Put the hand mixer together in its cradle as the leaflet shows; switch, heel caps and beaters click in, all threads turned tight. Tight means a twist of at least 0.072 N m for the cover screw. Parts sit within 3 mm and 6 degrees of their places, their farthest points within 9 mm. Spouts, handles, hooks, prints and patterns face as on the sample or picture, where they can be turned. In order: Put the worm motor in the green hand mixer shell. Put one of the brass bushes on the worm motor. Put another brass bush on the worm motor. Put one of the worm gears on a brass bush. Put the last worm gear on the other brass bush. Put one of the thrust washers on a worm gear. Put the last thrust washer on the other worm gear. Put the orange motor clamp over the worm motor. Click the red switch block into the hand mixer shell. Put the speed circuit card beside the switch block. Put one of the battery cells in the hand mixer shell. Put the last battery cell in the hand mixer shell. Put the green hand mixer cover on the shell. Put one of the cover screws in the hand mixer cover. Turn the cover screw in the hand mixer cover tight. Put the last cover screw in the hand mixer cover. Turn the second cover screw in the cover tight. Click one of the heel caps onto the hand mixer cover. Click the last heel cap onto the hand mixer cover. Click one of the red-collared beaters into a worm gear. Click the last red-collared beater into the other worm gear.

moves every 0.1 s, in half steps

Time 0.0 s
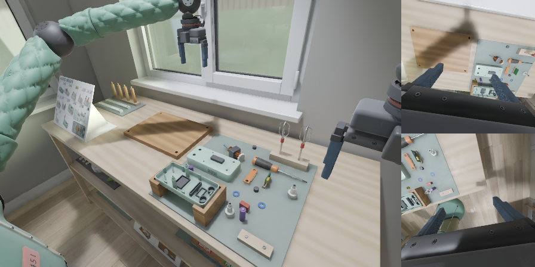C532 R562562300500600500575500434110e532518177 L491548456500600500575500434110e366514442

R496496498 L496498500
E509500
E532500
E565500
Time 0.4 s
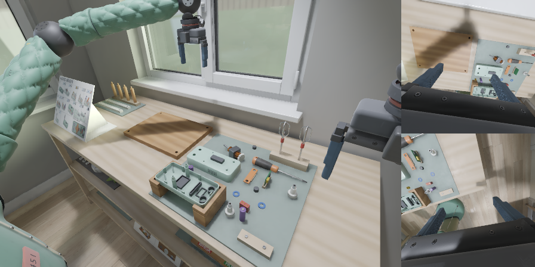C532 R562562300500600500575500434110e532518177 L491548456500600500575500434110e366514442

E599500
E625500
E640500
E640500
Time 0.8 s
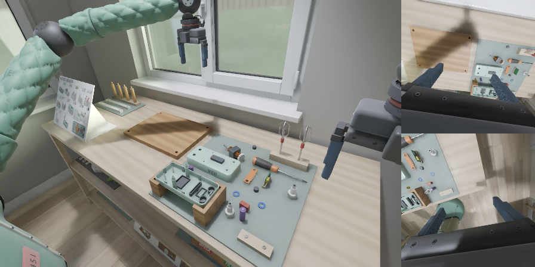C532 R562562300500600500575500434110e532518177 L491548456500600500575500434110e366514442

L497496499 E626500
E598500
E561500
hold
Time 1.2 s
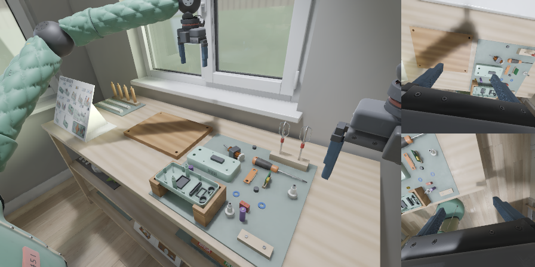C532 R562562300500600500575500434110e532518177 L491548456500600500575500434110e366514442

hold
hold
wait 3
E499500
E486500
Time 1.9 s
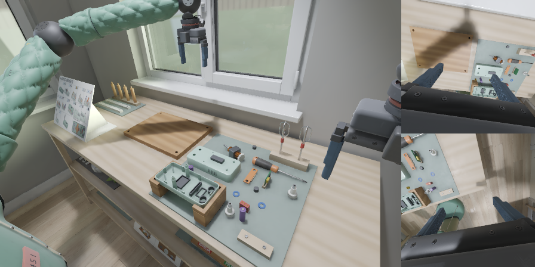C532 R562562300500600500575500434110e532518177 L491548456500600500575500434110e366514442

E459500
E425500
E392500
E369500
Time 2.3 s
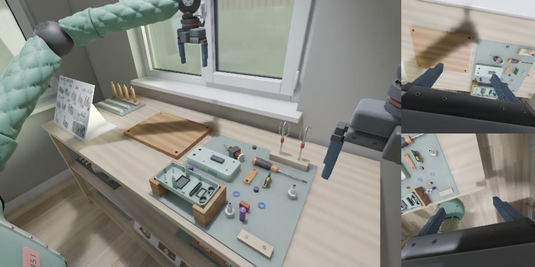C532 R562562300500600500575500434110e532518177 L491548456500600500575500434110e366514442

E358500
E363500
E381500
E413500
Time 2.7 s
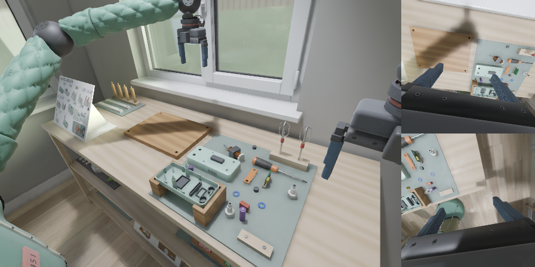C532 R562562300500600500575500434110e532518177 L491548456500600500575500434110e366514442

E449500
hold
R497498501
hold
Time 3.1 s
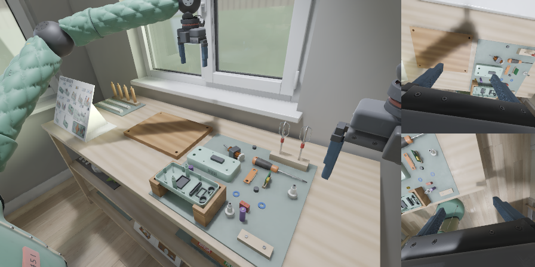C532 R562562300500600500575500434110e532518177 L491548456500600500575500434110e366514442

hold
hold
hold
B500498500
B500490500
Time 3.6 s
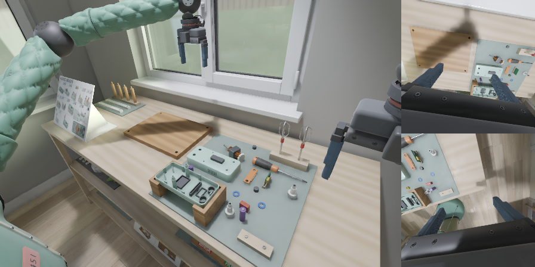C532 R562562300500600500575500434110e532518177 L491548456500600500575500434110e366514442

B500478500
B500467500
B500459500
B500458500
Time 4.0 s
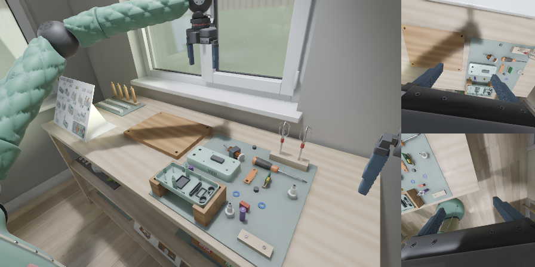C532 R573562290500600500575500434110e541518169 L502548446500600500575500434110e376514434

B500461500
B500471500
B500486499
R487490507
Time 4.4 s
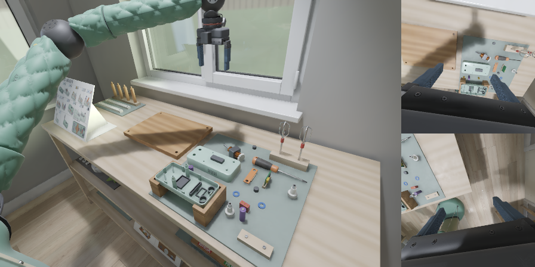C532 R581563283499600500575500434110e550517161 L510548439499600500575501434110e384514426

hold
hold
hold
R503500495 L505500489500500500460
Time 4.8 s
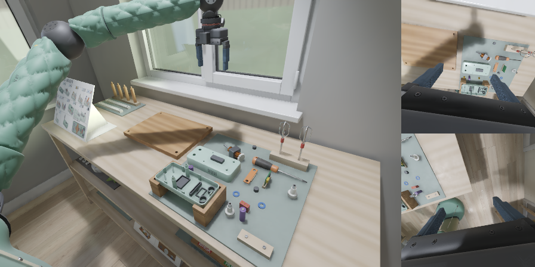C532 R580562283500600500575500434110e550518161 L510548439500600500575500433110e385514426

L504506488500502500460
L505528487500504500460
L511552479500504500460
L519576471500506500461e528530512
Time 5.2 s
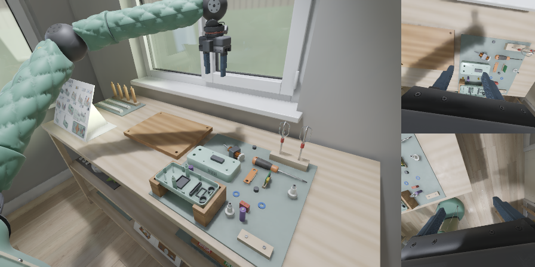C532 R580562284500600500575500434110e550517161 L512556436500600500573500432054e386516427

L523588467500508500500e530532511
R499498497 L524590465501510498500e530534511
L523590464501510498500e529538513
L520590465498510499500e534540513
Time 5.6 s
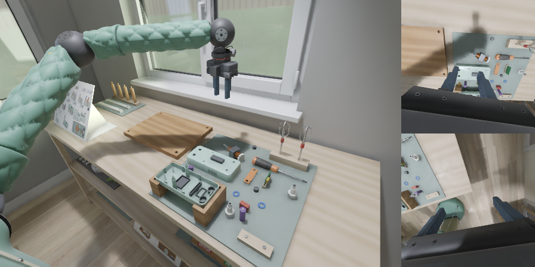C532 R580562284500600500575500434110e550518161 L518576428500600500568500427043e390522429

L520592465498512499500e539542511
L522590466500512500500e540544509
L523592464500512500500e545544509
L523590464500510500500e546544507
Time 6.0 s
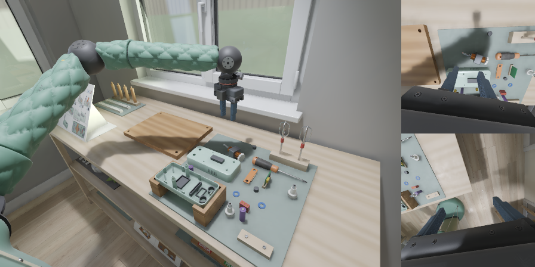C532 R580562284500600500575500434110e550517161 L523596421499600500562500421043e396529431

L522590466500510500500e544546507
L521586468501508498500e545546505
L517576475501506498500e539538502
L510566480500506500500e534540504
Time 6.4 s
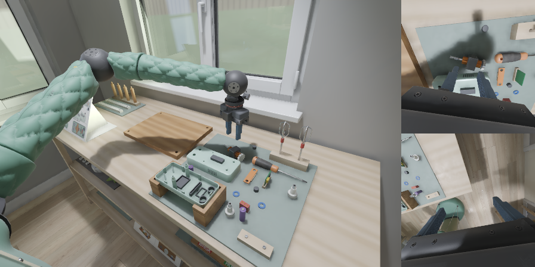C532 R580562284500600500575500434110e550517161 L527612416500600501558501418043e402537432

L505554487e528534503
L501534494e520524501
L499520497e515518501
L498508499e513514500
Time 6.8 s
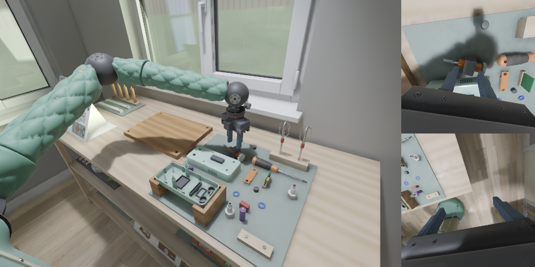C532 R580562284500600500575500434110e550517161 L528621414499600500556501417043e405541433

hold
L497500501
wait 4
L496496498
L494494499
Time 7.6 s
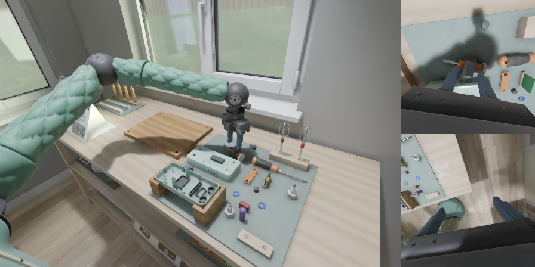C532 R580562284500600500575500434110e550517161 L528622414499600500556501417043e405541433

hold
L496494500
hold
hold
hold
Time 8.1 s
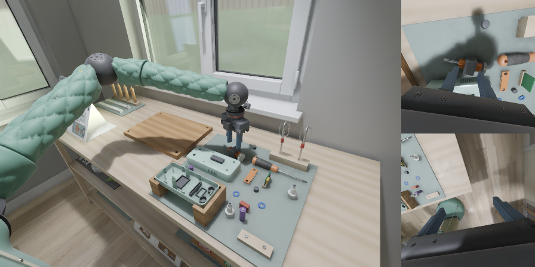C532 R580562284500600500575500434110e550517161 L527621414499600500556501417043e404541433

E512500
E537500
E571500
E605500
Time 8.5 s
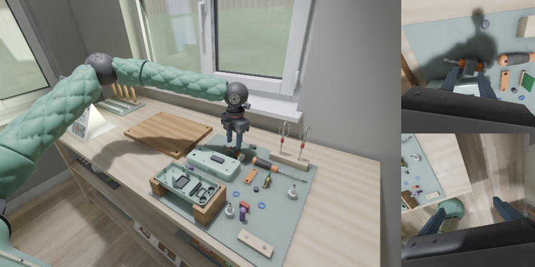C532 R580562284500600500575500434110e550517161 L527621414499600500556501417043e404541433

E630500
E644500
E643500
E627500
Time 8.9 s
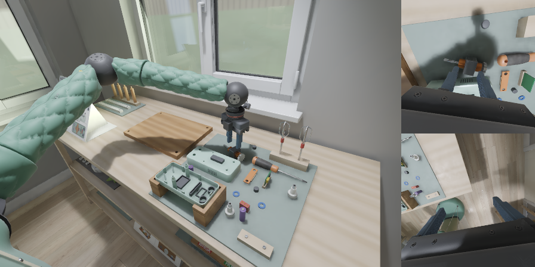C532 R580562284500600500575500434110e550517161 L527621414499600500556501417043e404541433

E601500
E564500
hold
hold
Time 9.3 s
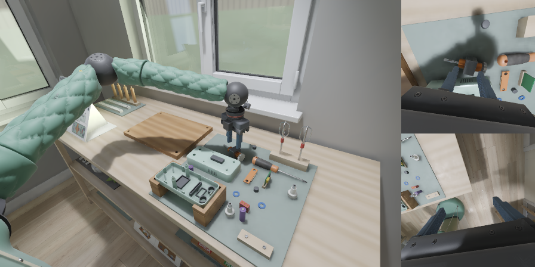C532 R580562284500600500575500434110e550517161 L527621414499600500556501417043e405541433

hold
hold
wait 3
E488500
E463500
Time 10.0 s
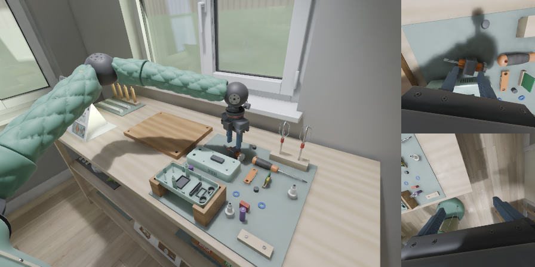C532 R580562284500600500575500434110e550517161 L527621414499600500556501417043e405541433

E429500
E396500
E371500
E357500
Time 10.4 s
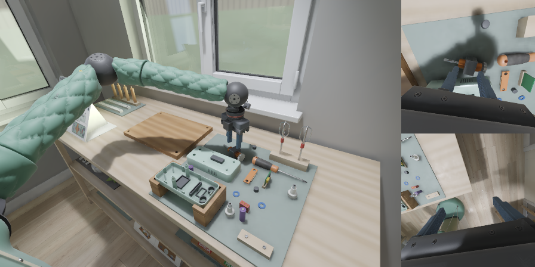C532 R580562284500600500575500434110e550517161 L527621414499600500556501417043e405541433

E358500
E372500
E399500
E436500
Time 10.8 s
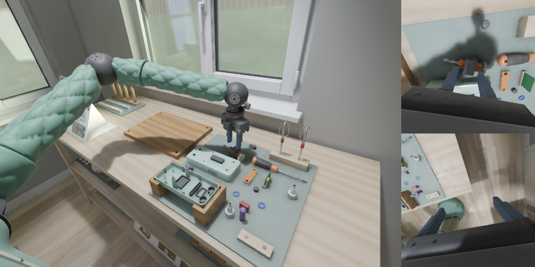C532 R580562284500600500575500434110e550517161 L527621414499600500556501417043e405541433

hold
hold
hold
hold
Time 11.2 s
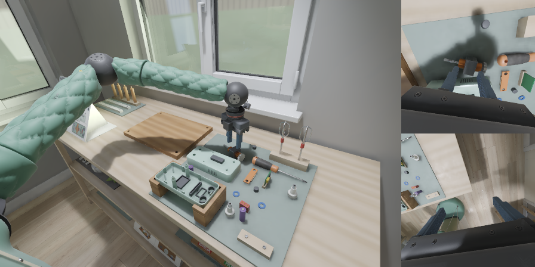C532 R580562284500600500575500434110e550517161 L527621414499600500556501417043e404541433

hold
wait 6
L501504498
L502512496499502497500
L502522496
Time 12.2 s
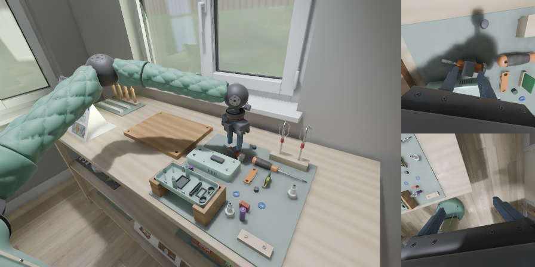C532 R580562284500600500575500434110e550517161 L528623414500600500556500417043e405542433

L501526498
L500522500
L498512499
hold
